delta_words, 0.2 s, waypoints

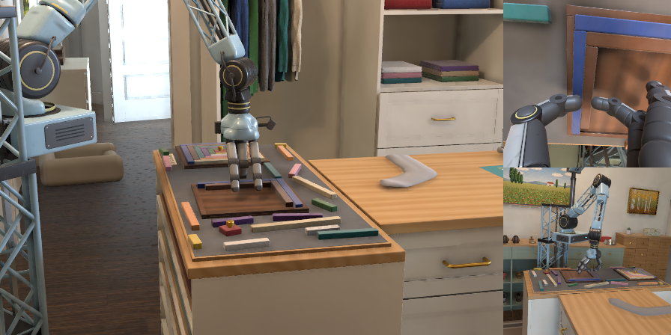R -34 524 1862, 0 100 0, 21 0 -98, 14, tips 0 -20 158, 30 108 170, 0 17 161, -30 106 170. Base. Camera 575, 0 26 97, 100 0 0

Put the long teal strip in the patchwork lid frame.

R right 10 up 16 away 18 tipnear 1 ccw 9 open 8t500496500i500511492m500505500r500512492 B500500500
